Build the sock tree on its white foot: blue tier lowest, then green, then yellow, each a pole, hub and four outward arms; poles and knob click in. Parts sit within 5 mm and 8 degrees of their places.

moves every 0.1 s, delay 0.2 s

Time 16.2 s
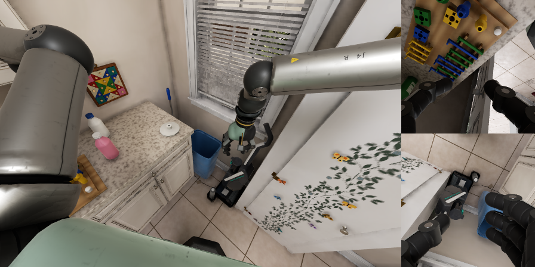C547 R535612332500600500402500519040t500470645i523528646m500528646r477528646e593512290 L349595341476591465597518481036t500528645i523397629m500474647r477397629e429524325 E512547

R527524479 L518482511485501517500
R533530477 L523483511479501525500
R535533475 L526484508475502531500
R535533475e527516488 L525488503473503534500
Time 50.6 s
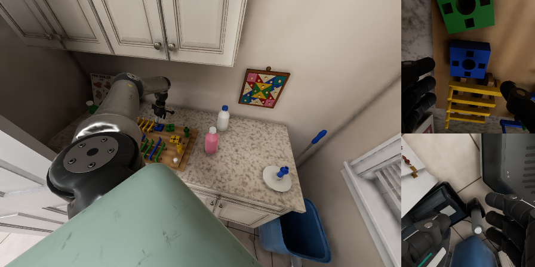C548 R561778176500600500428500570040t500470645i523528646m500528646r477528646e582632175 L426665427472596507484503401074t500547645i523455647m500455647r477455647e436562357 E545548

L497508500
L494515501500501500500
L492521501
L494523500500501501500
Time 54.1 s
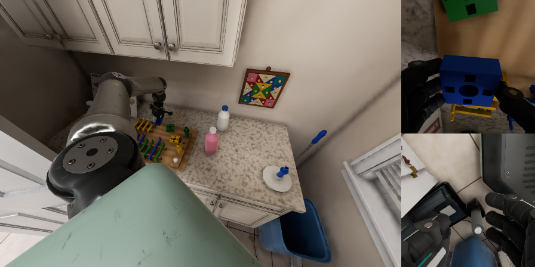C548 R561778176500600500428500570040t500470645i523528646m500528646r477528646e581632175 L423661427470594518477511403053t500536645i523466647m500466647r477466647e428560354 E545548

L519451495517519507500
L525453495511522508500
L530461496505523508500
L535471497502523508500
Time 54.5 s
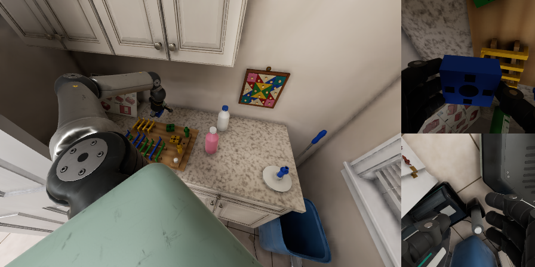C548 R561778176500600500428500570040t500470645i523528646m500528646r477528646e582632175 L430640427470582548453531417053t500536645i523466647m500466647r477466647e407556341 E545548

L537480497500523508500
L536487496499522508500
L537489495500522508500
L537490494500522507500
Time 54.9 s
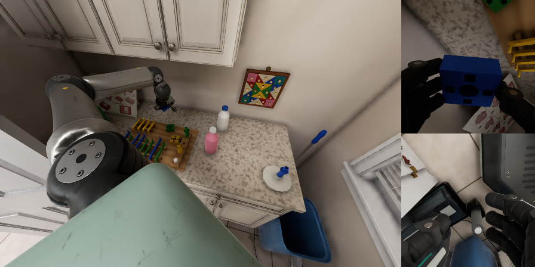C548 R561778176500600500428500570040t500470645i523528646m500528646r477528646e582632175 L445629426479577560424525440053t500536645i523466647m500466647r477466647e403555338 E545548

L537490492500522507500
L539489491501522507500
L539489490501522506500
L540488488501522506500
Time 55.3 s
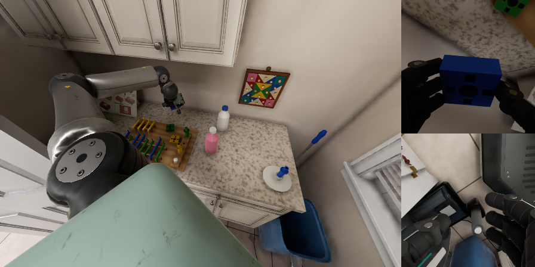C548 R561778176500600500428500570040t500470645i523528646m500528646r477528646e582632175 L461625424491575565406515469053t500536645i523466647m500466647r477466647e405555339 E545548

L541488486501521506500
L542487485501521505500
L542488484500521505500
L543487482501521505500
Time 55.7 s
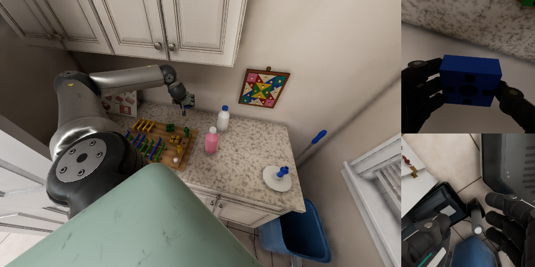C548 R561778176500600500428500570040t500470645i523528646m500528646r477528646e582632175 L480620419506574567400506501053t500536645i523466647m500466647r477466647e407554341 E545548

L543487481501521505500
L543487480501521505500
L544486478501522505500
L543486476501522505500
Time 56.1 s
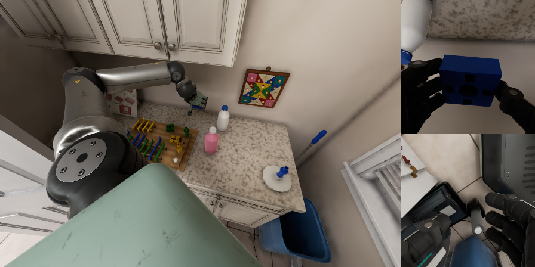C548 R561778176500600500428500570040t500470645i523528646m500528646r477528646e582632175 L499615412521574564406498533053t500536644i523466647m500466647r477466647e411553345 E545548

L544485474501522505500e519491510
L544485471502523505500e520490511
L544485470502522505500e521491510
L542487469502521505500e524492511
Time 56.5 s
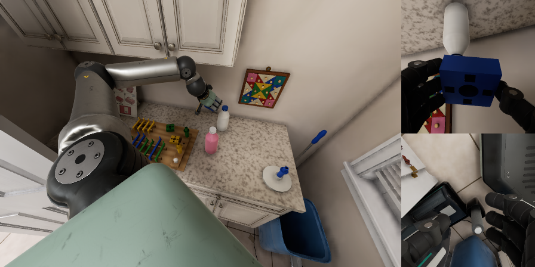C548 R561778176500600500428500570040t500470645i523528646m500528646r477528646e581632175 L518609402535575556422490562053t500536644i523466647m500466647r477466647e419550349 E545548

L543486468502522504500e524491510
L543487467502522504500e527491510
L541487468502521504500e528490509
L541487466502522504500e530488508
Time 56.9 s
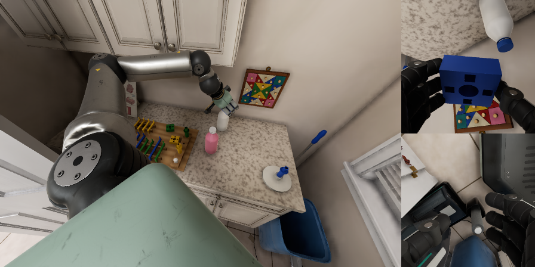C548 R561778176500600500428500570040t500470645i523528646m500528646r477528646e581632175 L537604388546577545448483583053t500536644i523466647m500466647r477466647e428546354 E545548

L540489466502521504500
L541489465503521504500
L541490464503522504500
L540491463503522503500
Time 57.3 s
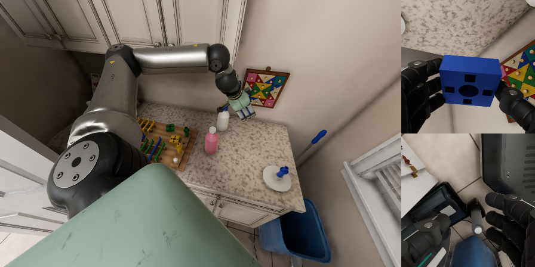C548 R561778176500600500428500570040t500470645i523528646m500528646r477528646e581632175 L555599374553579531478477595053t500536644i523466647m500466647r477466647e441542358 E545548

L539491463503521503500
L539492464503520503500e540487499
L539493464504521503500
L539494464504521502500
